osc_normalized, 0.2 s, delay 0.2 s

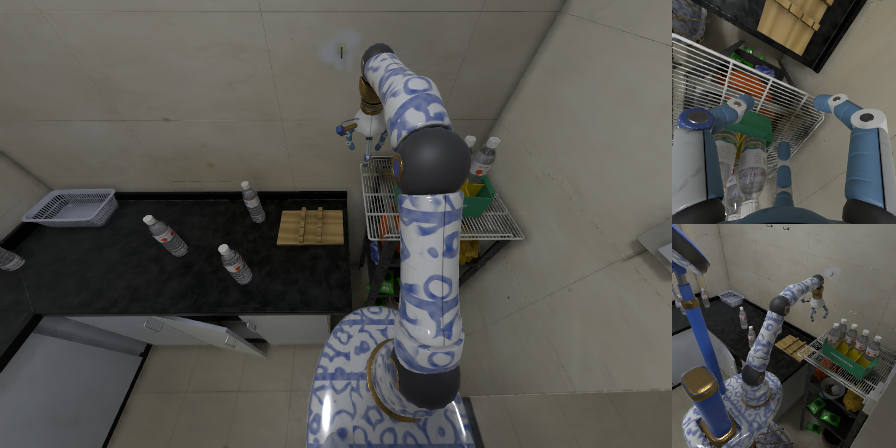R 632 58 436, 19 -1 -98, 98 -4 19, 75, tips 0 -46 147, 40 23 147, -39 23 147. Base. Head 0 52. Camera 15 151 850, 62 0 -78, 0 -100 0

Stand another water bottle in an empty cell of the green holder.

[0.090, 0.207, -0.187, 0.003, -0.051, 0.044, -0.06, 0.000, 0.000, 0.000, 0.000, 0.000, 0.000, 0.000, 0.000, 0.000, 0.000, 0.000, 0.000, 0.000, 0.000]
